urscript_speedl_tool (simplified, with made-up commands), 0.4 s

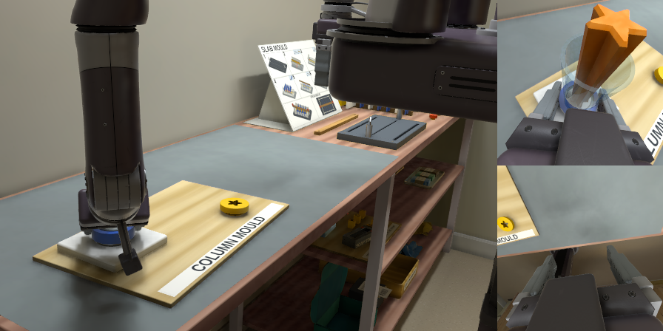R 187 165 1151, 0 100 0, 49 0 87, 94. L -201 360 777, -22 60 77, 96 0 28, 66. Base. Camera 410, 1 31 95, 100 -5 0

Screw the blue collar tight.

right: speedl(in_tool([0.003, -0.004, 0.000, 0.00, 0.00, 0.00]), a=5)
right: rq_move(0)
left: speedl(in_tool([0.018, -0.009, -0.008, 0.16, 0.06, -0.14]), a=5)
left: rq_move(102)
set_base([0.000, 0.000, 0.000])
